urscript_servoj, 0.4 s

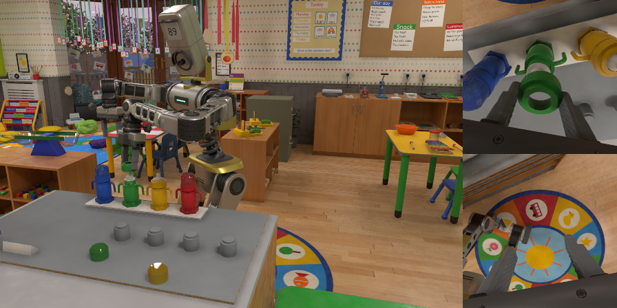R joints 97 57 -85 125 -81 96 39, 348 -201 222, 0 0 -100, 50 -86 0, 65. L joints 83 39 -80 118 -103 98 90, 402 123 176, 17 4 -98, -21 98 1, 53. Torso joints 420. Base. Camera 857 1361 571, -57 -77 -27, -80 59 0
servoj([1.6865, 0.9922, -1.4846, 2.1900, -1.4156, 1.6808, 0.6822]) # right
rq_move(104) # right
servoj([1.4444, 0.6722, -1.4029, 2.0676, -1.7962, 1.7044, 1.5669]) # left
rq_move(133) # left
set_torso([0.420])
set_base([0.000, 0.000, 0.0000])

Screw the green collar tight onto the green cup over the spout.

servoj([1.4121, 0.6649, -1.4248, 2.0654, -1.8371, 1.6760, 1.5750]) # left
rq_move(145) # left
set_base([0.000, 0.000, 0.0003])
